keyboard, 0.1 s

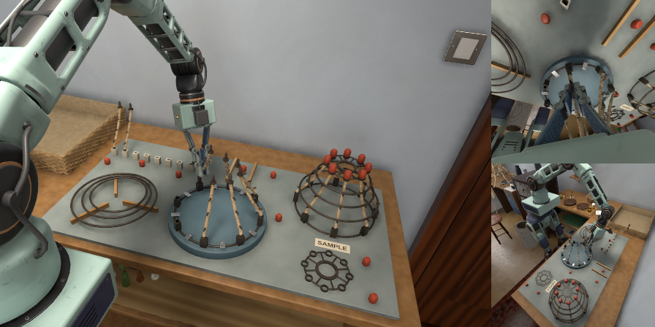R -74 562 766, 17 95 -28, 85 0 53, 7. Base. Camera 686, 5 57 82, 100 -8 0

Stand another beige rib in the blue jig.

> f2 x7
